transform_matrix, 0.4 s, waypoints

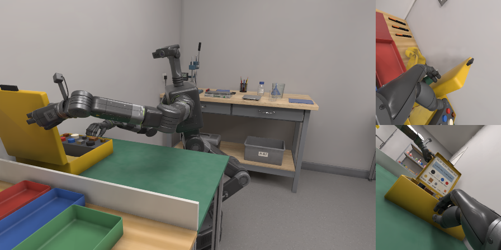R 552 72 831, 36 65 -67, 32 59 74, 6, tips 15 36 125, 21 57 125, 4 58 125, -13 58 121, -28 60 109. L 630 472 1090, 37 -91 -17, -85 -41 34, 55, tips 15 -12 125, 23 -85 126, 6 -81 126, -10 -40 67, -21 -39 60. Base. Camera 258 1408 1307, -17 -94 -29, -98 18 2
right matrix: -0.875 0.323 0.361 0.552 0.485 0.586 0.649 0.072 -0.002 0.743 -0.670 0.831; gripper: 0.006; thumb: 0.015 0.036 0.125; index: 0.021 0.057 0.125; middle: 0.004 0.058 0.125; ring: -0.013 0.058 0.121; little: -0.028 0.060 0.109
left matrix: 0.381 -0.845 0.374 0.630 -0.015 -0.410 -0.912 0.472 0.924 0.342 -0.169 1.090; gripper: 0.055; thumb: 0.015 -0.012 0.125; index: 0.023 -0.085 0.126; middle: 0.006 -0.081 0.126; ring: -0.010 -0.040 0.067; little: -0.021 -0.039 0.060
base: 0.000 0.000 0.000

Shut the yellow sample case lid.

right matrix: -0.875 0.323 0.361 0.552 0.485 0.586 0.650 0.072 -0.002 0.743 -0.669 0.832; thumb: 0.015 0.036 0.124; index: 0.021 0.057 0.126
left matrix: 0.344 -0.858 0.381 0.629 -0.047 -0.421 -0.906 0.462 0.938 0.294 -0.185 1.093; gripper: 0.045; thumb: 0.015 -0.019 0.124; index: 0.023 -0.079 0.126; middle: 0.006 -0.076 0.124; ring: -0.010 -0.040 0.065; little: -0.021 -0.039 0.059
